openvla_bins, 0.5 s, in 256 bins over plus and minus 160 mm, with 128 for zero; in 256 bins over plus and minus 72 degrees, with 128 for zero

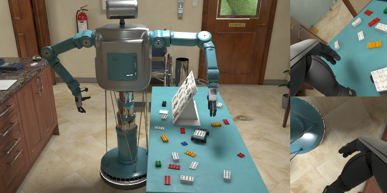R -450 62 2204, 44 22 87, -34 94 -6, 96, tips 15 -12 123, 21 106 124, 4 106 125. L 396 87 1726, 1 92 40, 3 -40 92, 76, tips 15 -1 124, 21 -92 125, 4 -92 125. Base. Camera 1707, 0 -92 -40

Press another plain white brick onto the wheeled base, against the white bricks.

128 128 128 128 128 128 255 128 128 128 128 128 128 128 128 128 146 114 138 128 96 114 202 128 128 128 128 128 128 128 128 128 128 128 128
